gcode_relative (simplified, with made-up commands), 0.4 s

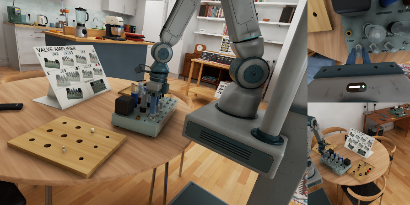R 313 211 837, 0 0 -100, 34 -94 0, 19. Base. Camera -99 772 1128, 56 -75 -35, -77 -63 13

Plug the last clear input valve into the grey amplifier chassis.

G91 G1 X0.1 Y0.2 Z-7.6 A0.0 B0.0 C0.0 S0.3
